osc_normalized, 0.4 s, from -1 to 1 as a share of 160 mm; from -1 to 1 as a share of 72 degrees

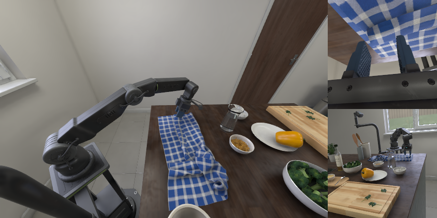R 550 -133 56, -22 22 -95, -74 -67 2, 44. Camera 83 -440 492, 59 55 -59, 69 -73 0

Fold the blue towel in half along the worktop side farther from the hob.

[0.003, 0.007, -0.026, 0.020, 0.010, 0.028, 0.06]
